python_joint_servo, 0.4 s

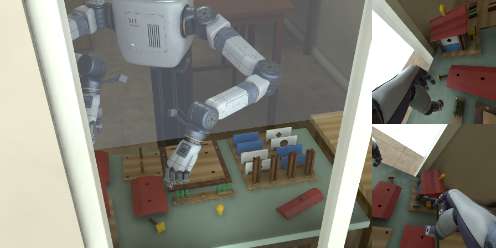R joints 88 20 -85 93 54 -78 67, 614 6 216, 1 1 -100, 99 13 1, 32, tips 15 14 124, 16 79 125, 6 44 74, -10 40 66, -22 39 60. L joints 63 53 -63 86 71 -57 13, 644 284 123, -4 -7 -100, -95 32 1, 28, tips 15 -17 124, 15 -76 125, 7 -44 74, -10 -41 66, -21 -39 59. Torso joints 703. Base. Camera 1620 657 1066, -77 -27 -57, -30 95 -4
right.servo_j([1.541, 0.349, -1.488, 1.617, 0.951, -1.365, 1.173])
right.gripper.move(0.032)
right.move_thumb(0.015, 0.014, 0.124)
right.move_index(0.016, 0.079, 0.125)
right.move_middle(0.006, 0.044, 0.074)
right.move_ring(-0.010, 0.040, 0.066)
right.move_little(-0.022, 0.039, 0.060)
left.servo_j([1.098, 0.925, -1.102, 1.508, 1.241, -0.996, 0.220])
left.gripper.move(0.028)
left.move_thumb(0.015, -0.017, 0.124)
left.move_index(0.015, -0.076, 0.125)
left.move_middle(0.007, -0.044, 0.074)
left.move_ring(-0.010, -0.041, 0.066)
left.move_little(-0.021, -0.039, 0.059)
torso.move(0.703)
base.move(0.000, 0.000, 0.000)

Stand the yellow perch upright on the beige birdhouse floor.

right.servo_j([1.511, 0.309, -1.512, 1.763, 0.884, -1.536, 1.434])
right.move_index(0.016, 0.080, 0.125)
right.move_ring(-0.010, 0.041, 0.066)
right.move_little(-0.022, 0.040, 0.060)
left.servo_j([1.130, 0.632, -1.069, 0.976, 1.455, -0.966, -0.306])
left.gripper.move(0.029)
left.move_index(0.015, -0.078, 0.125)
left.move_middle(0.006, -0.044, 0.074)
left.move_ring(-0.010, -0.040, 0.066)
left.move_little(-0.021, -0.039, 0.060)
torso.move(0.708)
